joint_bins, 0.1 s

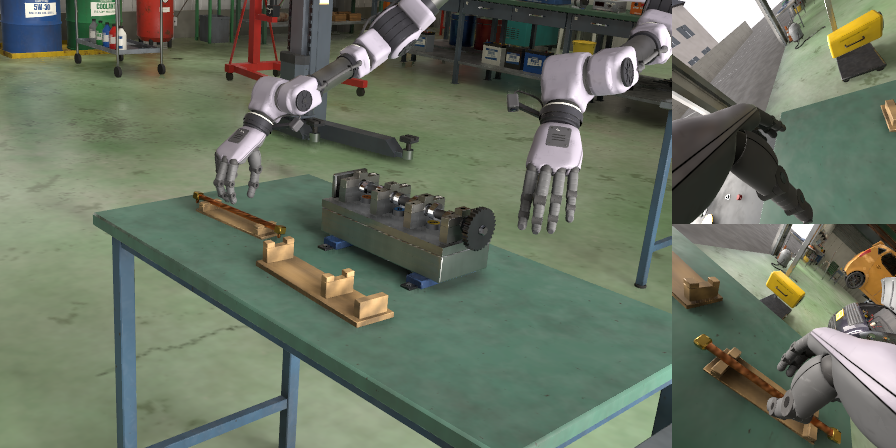R joints 9 40 53 46 -34 -3, 433 -663 65, 0 2 -100, 92 -40 0, 39, tips 15 19 124, 23 73 125, 5 74 125, -11 40 66, -27 38 59. L joints 59 -18 21 156 46 -156, 706 -47 209, 0 0 -100, -100 0 0, 96, tips 15 12 123, 26 -105 124, 5 -106 125, -16 -106 122, -40 -102 103. Torso joints 620. Base. Camera 1997 36 609, -90 -28 -33, -32 95 6

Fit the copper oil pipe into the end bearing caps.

131 128 124 128 128 126 99 128 128 128 128 128 128 128 128 128 128 128 128 128 128 128 129 128 126 128 127 129 255 128 128 128 128 128 128 128 128 128 128 128 128 128 128 128 128 128 128 128
